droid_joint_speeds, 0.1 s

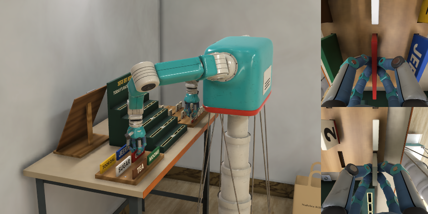R joints 57 60 -86 125 -118 71 125, 314 -238 843, 0 1 -100, -72 69 1, 10, tips 0 -11 123, 12 0 123, 0 12 123, -11 0 123. L joints 72 68 -105 110 -103 52 107, 381 331 831, 0 -1 -100, 70 72 -1, 9, tips 0 11 122, 11 0 123, 0 -11 122, -11 0 122. Torso joints 506. Base. Camera -454 2049 1618, 37 -88 -29, -92 -38 -1

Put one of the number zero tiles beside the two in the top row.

[0.30, -0.04, 0.21, -0.10, 0.45, 0.19, -0.12, 1.00, 0.000, 0.000, 0.000, 0.000, 0.000, 0.000, 0.000, 0.000, 0.000, -0.003, 0.000, 0.009, 0.18, 0.13, 0.10, 0.18, 0.17, 0.20, -0.02, 1.00, 0.000, 0.000, 0.000, 0.000, 0.000, 0.000, 0.000, 0.000, 0.000, 0.000, 0.000, 0.000, 0.000, 0.000, 0.000, 0.00]
